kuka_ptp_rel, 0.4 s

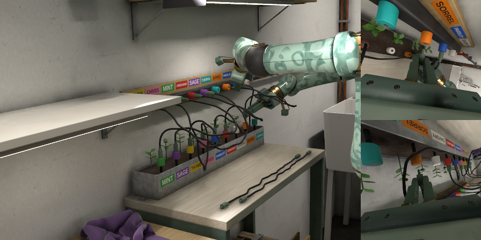R joints 66 52 -77 73 -54 35 -79, 626 -251 1019, 56 69 -46, -77 63 -1, 12. L joints 89 -3 -83 58 -122 55 -121, 616 -160 1135, 45 -58 -68, 0 -76 65, 12. Torso joints 409. Base. Camera -202 1384 1362, 57 -80 -20, -82 -57 -4

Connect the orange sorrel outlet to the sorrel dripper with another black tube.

R: PTP_REL {A1 -0.83, A2 -0.47, A3 0.60, A4 -1.03, A5 0.48, A6 0.39, A7 -1.40}
R: GRIP(0.0)
L: PTP_REL {A1 0.09, A2 -1.14, A3 0.36, A4 -2.66, A5 1.30, A6 -0.08, A7 -2.13}
L: GRIP(0.0)
